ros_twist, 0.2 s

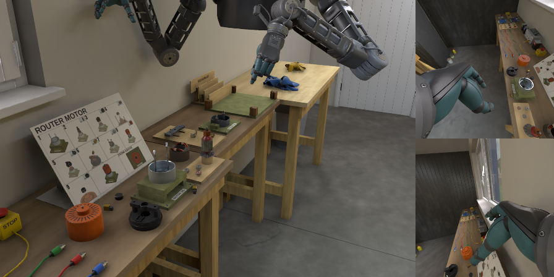R 468 -343 1401, 55 51 -66, 82 -50 29, 96, tips 15 -12 123, 21 106 124, 4 106 125, -13 107 122. L 445 160 1242, -3 -42 -91, -92 -34 19, 28, tips 15 -17 125, 15 -76 126, 6 -44 74, -10 -40 66. Base. Camera 1564 589 1548, -81 -43 -40, -47 89 -1

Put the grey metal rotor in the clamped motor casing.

right_twist: {linear: {x: 0.000, y: 0.000, z: 0.000}, angular: {x: 0.00, y: 0.00, z: 0.00}}
right_gripper: {position: 0.096}
right_thumb: {thumb_x: 0.000, thumb_y: 0.000, thumb_z: 0.000}
right_index: {index_x: 0.000, index_y: 0.000, index_z: 0.000}
right_middle: {middle_x: 0.000, middle_y: 0.000, middle_z: 0.000}
right_ring: {ring_x: 0.000, ring_y: 0.000, ring_z: 0.000}
left_twist: {linear: {x: -0.039, y: -0.085, z: -0.081}, angular: {x: 0.44, y: -0.02, z: -0.56}}
left_gripper: {position: 0.028}
left_thumb: {thumb_x: 0.000, thumb_y: 0.000, thumb_z: 0.000}
left_index: {index_x: 0.000, index_y: 0.000, index_z: 0.000}
left_middle: {middle_x: 0.000, middle_y: 0.000, middle_z: 0.000}
left_ring: {ring_x: 0.000, ring_y: 0.000, ring_z: 0.000}
cmd_vel: {linear: {x: 0.000, y: 0.000}, angular: {z: 0.00}}
